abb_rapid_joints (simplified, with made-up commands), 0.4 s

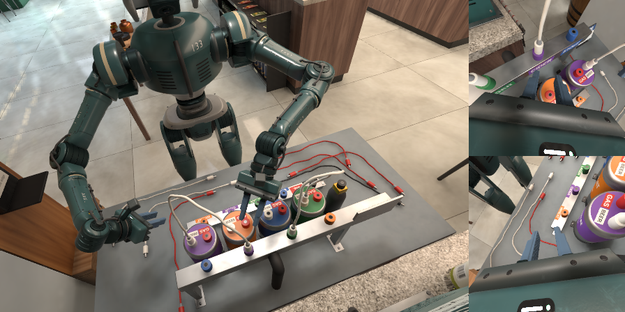R joints 54 41 -54 70 -77 101 77, 460 -223 193, -40 53 -75, 80 60 1, 30. L joints 78 34 -86 90 69 -43 16, 598 45 269, 49 -50 -71, -71 -70 0, 30. Torso joints 476. Base. Camera 868 -19 868, -63 12 -76, 30 95 -10
T_ROB_R: MoveAbsJ [54.4,41.0,-54.5,69.5,-77.5,100.8,76.8], v10, fine, tool0;
T_ROB_R: g_MoveTo 29.7;
T_ROB_L: MoveAbsJ [77.9,34.1,-86.3,90.2,68.9,-43.5,16.0], v10, fine, tool0;
T_ROB_L: g_MoveTo 30.3;
Set_torso [476.3];
Set_base [0.0,0.0,0.0];

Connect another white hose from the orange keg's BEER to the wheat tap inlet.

T_ROB_R: MoveAbsJ [62.8,37.7,-71.6,66.0,-81.1,106.6,51.6], v200, fine, tool0;
T_ROB_R: g_MoveTo 32.0;
T_ROB_L: MoveAbsJ [79.0,34.1,-87.7,91.4,74.2,-48.9,11.3], v80, fine, tool0;
Set_base [0.0,0.2,0.0];
